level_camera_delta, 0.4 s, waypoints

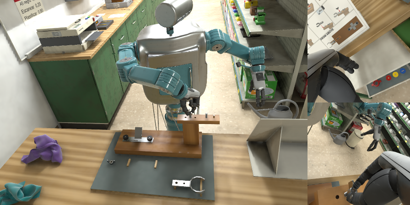R 76 594 744, 0 100 0, 85 0 53, 4, tips 16 33 124, 16 58 126, 6 45 62. L 433 730 978, -1 99 13, -4 -13 99, 96, tips 15 12 123, 21 -106 124, 4 -106 125. Base. Camera 812, -8 58 81, 99 13 0

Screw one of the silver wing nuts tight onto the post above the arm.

R500505500500500500496t502513496i502488495m500500501 L500500500 B500500500
